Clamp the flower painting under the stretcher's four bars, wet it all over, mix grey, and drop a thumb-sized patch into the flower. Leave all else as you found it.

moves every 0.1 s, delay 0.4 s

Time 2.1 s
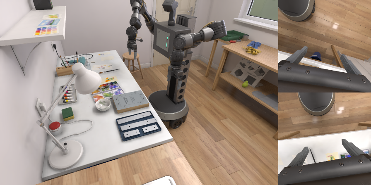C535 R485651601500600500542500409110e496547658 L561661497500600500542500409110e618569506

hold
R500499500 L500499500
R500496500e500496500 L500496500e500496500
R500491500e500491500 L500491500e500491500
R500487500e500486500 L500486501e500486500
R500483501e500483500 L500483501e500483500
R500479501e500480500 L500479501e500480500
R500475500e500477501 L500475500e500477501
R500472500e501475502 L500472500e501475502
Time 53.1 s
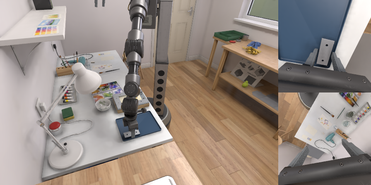C535 R414555651484599495467490406110e462460701 L488691411500600500532500405046e493584468

L500500500500500500460
L500500500500500500460
L500500501500500500460
L500500501500500500490
L499494500500500500490
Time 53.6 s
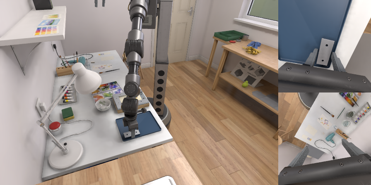C535 R414555651484599495467490406110e462460701 L488691411500600500532500405046e493584468

L500483500500500500490
L501471503500503500500e491447477
L503464513500508500500e490435475
L506465526501514500500e493432481
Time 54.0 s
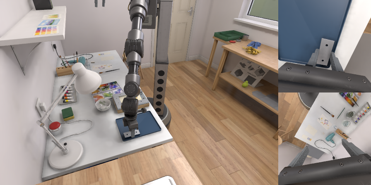C535 R415555651484599495467490406110e462460701 L488691411500600500532500405037e493583468

L509471540501521500500
L512479551501526500500
L512485555501529500500
L511489555501529500500
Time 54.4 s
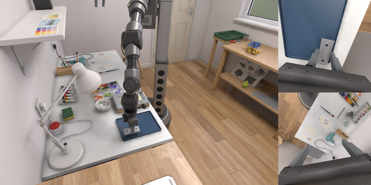C535 R414555651484599496467491406110e462460701 L488682412500600499528499404037e490566461

L510492556501529500500
L511495556500529500500
L511497556500529500500
L511499556500529500500
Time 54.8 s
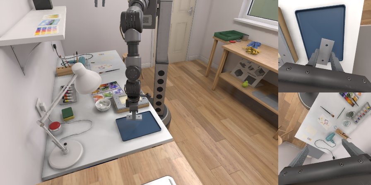C535 R414555651484599496467490406110e462460701 L492673430500600499496499400037e492545456

L511501556501529499500
L512504556501528499500
L512506556501528500500
L511509554500528500500
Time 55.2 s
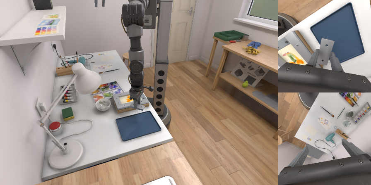C535 R414555651484599496467491406110e462460701 L496670452499600499457499409037e493538456

L511512553500529500500
L509513546500525500500
L508512536500519500500
L505510523500512500500
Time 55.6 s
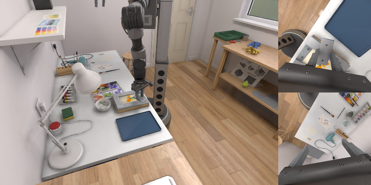C535 R415555651484599496467490406110e462460701 L501672474500600500426500433037e493542456

L502505511500506500500
hold
hold
hold
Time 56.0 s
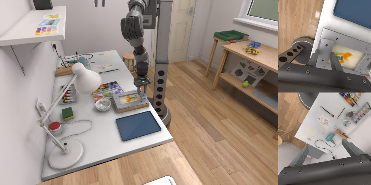C535 R414555651484599495467490406110e462460701 L505676492500600500408500461037e491554457

L500500500
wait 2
L500506499
L500512498500501500500
L500514499e495513504
L500514500
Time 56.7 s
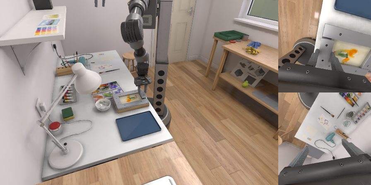C535 R414555651484599495467490406110e462460701 L505678495500600500406500466037e491557458

L500513500
L500513500
L500513500
hold
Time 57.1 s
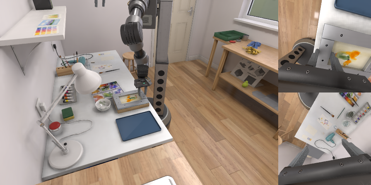C535 R415555651484599495467490406110e462460701 L505682495500600500406500467037e490560459

hold
L500504499
L500499499
L500498499
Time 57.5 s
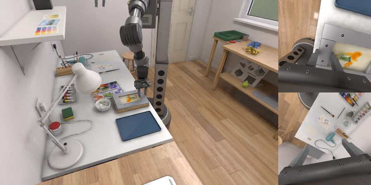C535 R415555652484599495467490406110e461460701 L505684495500600499406500467037e490562460

hold
hold
hold
L499498501501499500513
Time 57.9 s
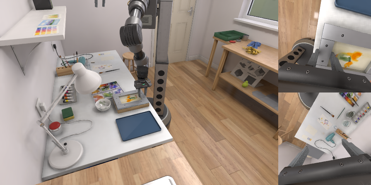C535 R414555651484599495467490406110e462460701 L505684495500600499405500467037e490562460

hold
L500499500
L500499500500500501500
L501498500
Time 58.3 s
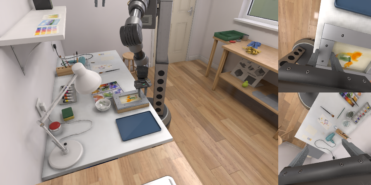C535 R414555651484599495467490406110e462460701 L505684494500600500405500468037e490562459

L500486502
L497474505500502500500
L487474519500507500500
L477485535500512501500
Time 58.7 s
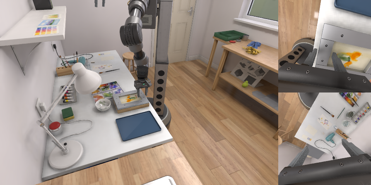C535 R414555651484599495467490406110e462460701 L505683494500600500406500467050e490561459

L470493546499516501500
L467497548499517501500
L467498548499517501500
L468498548499517501500e469534517
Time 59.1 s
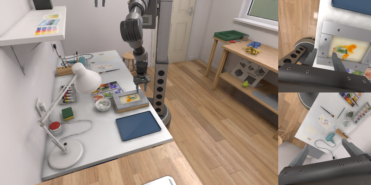C535 R415555651484599496467490406110e462460701 L502675499500600500404500473050e490555458

L469498549499517501500e458537523
L469498549499517501500e444540534
L468498549499517501500e429542550
L467498549498517501500e414540569
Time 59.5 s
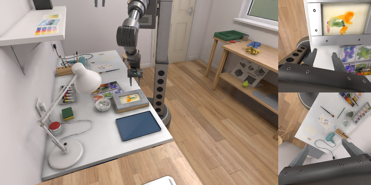C535 R414555651484599496467490406110e462460701 L490674518498600499400498496050e485565461

L466499547498517501500e413530582
L466499546497517501500e421518588
L467499546497517500500e428502590
L469498546497517500500e437489589
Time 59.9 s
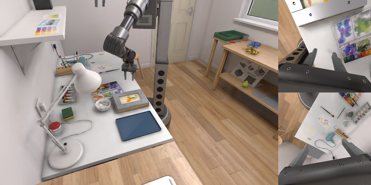C535 R415555651484599496467491406110e462460701 L478673538496600499402496519050e465580474

L469499546497517500500e452484579
L468498548497517501500e466486567
L468498549497517500500e473481561
L469498548498517500500e479480555
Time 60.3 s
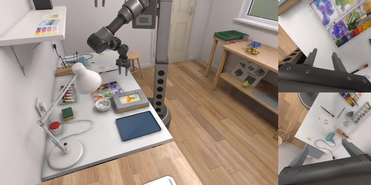C535 R414555651484599496467491406110e462460701 L464672557494600499409495542050e434587506

L468498548498517501500
L469498548498517501500
L468497549498517501500
L468497548498517500500
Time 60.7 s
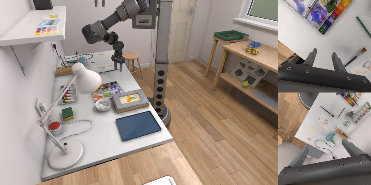C535 R414555651484599496467491406110e462460701 L452671575492600496422496562050e418581533

L468497548498517500500
L470498545498516501500
L476498537499513501500e500489532
L483498527499509501500
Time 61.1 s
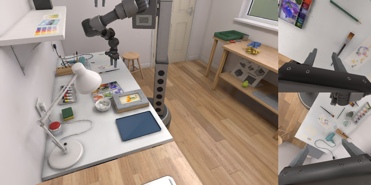C535 R414555651484599496467490406110e462460701 L439670595490599496438498579050e414575551

L491499514
hold
hold
hold
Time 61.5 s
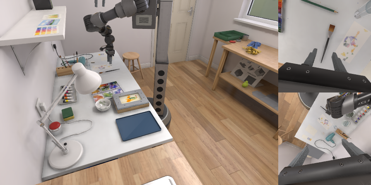C535 R414555652484599495467490406110e462460701 L429670611489599495455500590050e413571566

hold
hold
hold
L501515499499501503474
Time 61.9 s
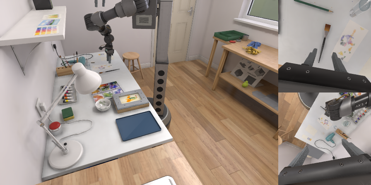C535 R414555651484599496467490406110e462460701 L427669613489599495457500590050e414570569

L502532498497501505500
L503544497496501507500
L502543498497501508500
L502535499498501506500e518528506
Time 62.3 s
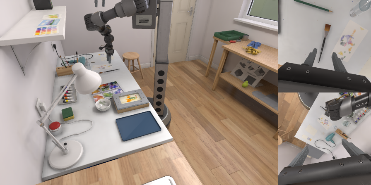C535 R414555651484599495467490406110e462460701 L427670613488599495457500590050e414570569

L502526499e514524499
L501518499500500501500e510517496
L500514499
L499508500
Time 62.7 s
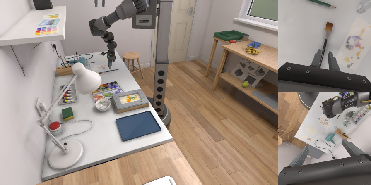C535 R414555651484599495467490406110e462460701 L428686612479597491459500591024e420580574

hold
hold
hold
hold
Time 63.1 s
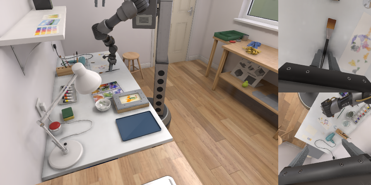C535 R414555651484599496467490406110e462460701 L428693612478597490459500591024e424588574

L500500500500500500476
hold
hold
hold
hold
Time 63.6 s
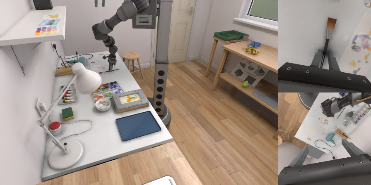C535 R414555651484599495467490406110e462460701 L428693612478597490459500591024e424588573

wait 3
L500493500
L500483500
L498471501501498501500
L494462502502495502500
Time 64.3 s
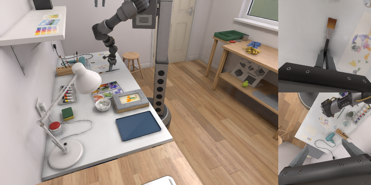C535 R414555651484599495467490406110e462460701 L428693612478597490459500591009e424588574

L483461504505489504500
L470468508509481507500
L460475509513475509500
L457476508515472510500e490487483
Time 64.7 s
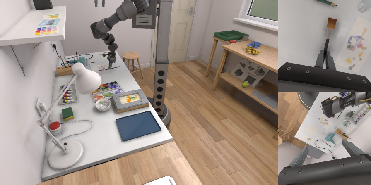C535 R414555651484599495467490406110e462460701 L428686613477597491458498591009e422585573

L458474506517472510500e490487480
L459473504518473509500
L459472502518473508500
L459470499519473507500
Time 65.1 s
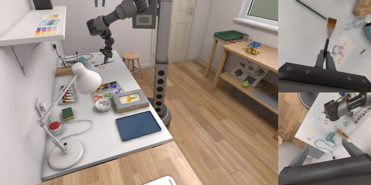C535 R415555651484599495467490406110e462460701 L415673615470595497436482575009e417578568

L460470497520474507500
L461470495521475506500
L462470493522475505500e497491466
L463470490522476505500
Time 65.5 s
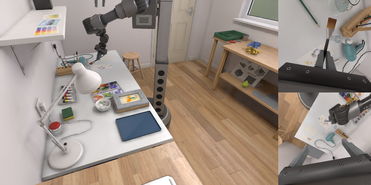C535 R415555651484599495467490406110e462460701 L399662617459591505417460539009e414574560

L463470488523476504500
L463471485524477503500
L463473481525477503500
L464475478525478502500
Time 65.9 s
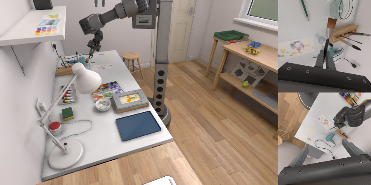C535 R414555651484599495467490406110e462460701 L384651615449585514414449495009e412571547

L466479474526479502500e513501457
L468483470527480501500e516502456
L471491466527481501500
L474498463528482500500
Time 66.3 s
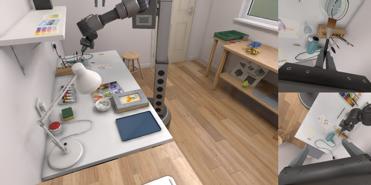C535 R414555651484599495467490406110e462460701 L369639609439576522425454453009e413569532

L481505465525484499500
L487508471521487499500
L493508481514492500500
hold
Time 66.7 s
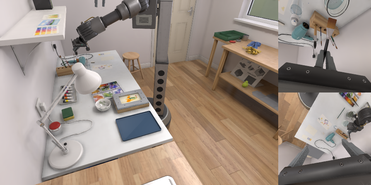C535 R414555651484599495467490406110e462460701 L356634597432566530443477421009e419571515

L500502499502499500500
hold
hold
hold
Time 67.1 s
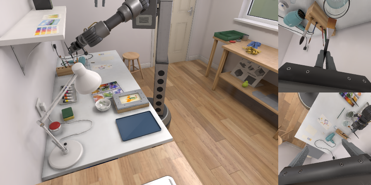C535 R414555651484599496467490406110e462460701 L351636586427559535456499410009e428577505

hold
hold
hold
hold
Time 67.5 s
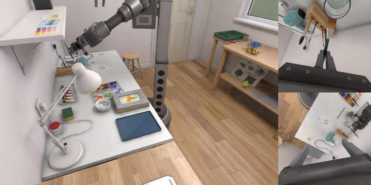C535 R414555651484599495467490406110e462460701 L351636586427559535457500410009e428577504

L505510498
L510521495e506508497
L513529493e508512498
L511529493e508513500
L511529495
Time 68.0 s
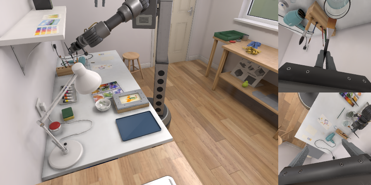C535 R414555651484599495467490406110e462460701 L351637586427559535457500410009e428577504

L512530495
L511527496
L508522496
L505513498
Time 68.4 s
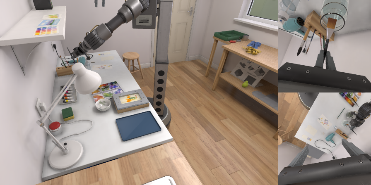C535 R414555651484599496467490406110e462460701 L356647584427559535457500410009e431581504

hold
hold
L500500500
hold
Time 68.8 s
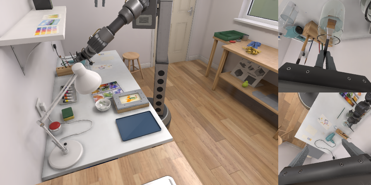C535 R414555651484599495467490406110e462460701 L359657582427559535457500410009e434587505

L498493501
L493481503
L489469505e489483497
L488466506e488480498
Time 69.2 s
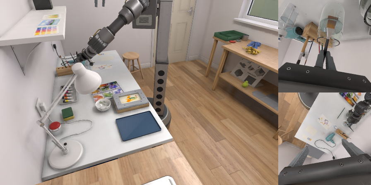C535 R414555651484599495467490406110e462460701 L360658582427559535457500410009e435588505

L487465506e488480498
L487464506e489481499
L493466496500499498500
L504470477500496496500
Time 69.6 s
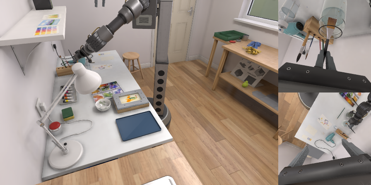C535 R414555651484599496467490406110e462460701 L357650583427559535457500410009e433585504

L517476458499494493500
L526482449499493492500
L532489447499492492500e522477462
L536495448499491492500e524478464
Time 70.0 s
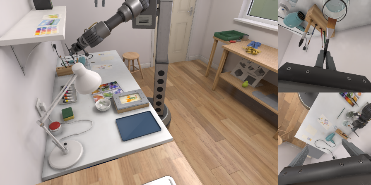C535 R414555652484599495467490406110e462460701 L353637584428560534458501409009e429577503

L539499451499491491500
L541502452499491491500
L543505454499491491500
L545507454499491492500
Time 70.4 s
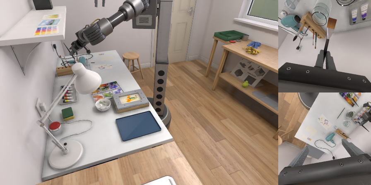C535 R415555651484599496467490406110e462460701 L363630564431567527467503406009e436569489

L546509455499491492500
L547511457498491492500
L549512459498490492500
L549513461498490493500
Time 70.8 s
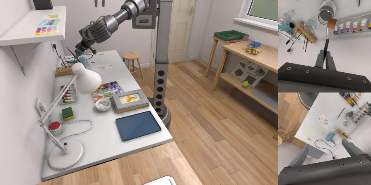C535 R414555651485599495467490406110e462460701 L379631545436575517480505402009e447562476

L549514462499490493500
L550515463498490493500
L551516465498490493500
L552517466498490494500
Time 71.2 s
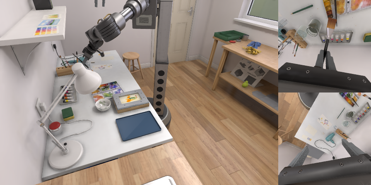C535 R414555651484599495467490406110e462460701 L398635528442581508493505400009e460557467

L552518467498490494500
L552518469497491494500
L553519471497491494500
L554519472497490495500
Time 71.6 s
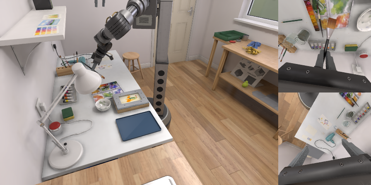C535 R415555651484599495467490406110e462460701 L418641514450586498507502400009e473551461

L555520475497489495500
L556521477497490495500
L556522481497490495500
L555522484497490495500
